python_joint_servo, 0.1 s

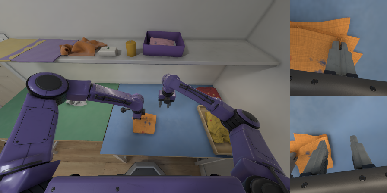R joints 67 37 112 100 -62 -125 -71, 500 -128 124, 0 1 -100, -11 -99 -1, 44. L joints 108 17 51 104 -68 -62 2, 455 45 36, 9 -1 -100, 99 -9 9, 3. Torso joints 709. Base. Head 0 50. Camera 127 0 661, 64 0 -77, 0 -100 0
right.servo_j([1.178, 0.638, 1.950, 1.749, -1.090, -2.181, -1.242])
right.gripper.move(0.044)
left.servo_j([1.879, 0.298, 0.896, 1.807, -1.187, -1.084, 0.037])
left.gripper.move(0.003)
torso.move(0.709)
base.move(0.000, 0.000, 0.000)
head.move(0.000, 0.873)

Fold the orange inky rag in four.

right.servo_j([1.159, 0.603, 1.976, 1.734, -1.103, -2.207, -1.431])
left.servo_j([1.940, 0.295, 0.883, 1.887, -1.271, -1.062, 0.141])
left.gripper.move(0.006)
